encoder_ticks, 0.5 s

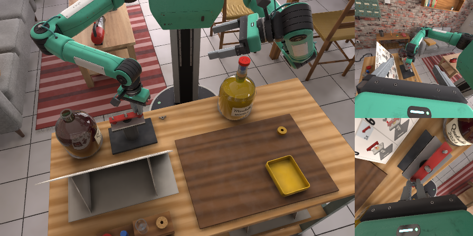R joints 80 47 -86 109 -98 89 85, 549 -213 171, 0 0 -100, -40 -92 0, 14. L joints 69 25 -30 91 -65 87 -37, 587 63 516, -18 -92 -36, -98 20 -3, 110. Torso joints 698. Base. Camera 1185 -39 975, -59 -2 -81, 2 100 -4
2963,2585,1065,3293,935,3059,3020,14,2838,2337,1711,3080,1312,3033,1627,110,698,0,0,2048

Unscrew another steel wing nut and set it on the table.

2987,2585,1035,3294,945,3043,2238,0,2839,2337,1711,3079,1312,3033,1627,110,697,0,0,2048
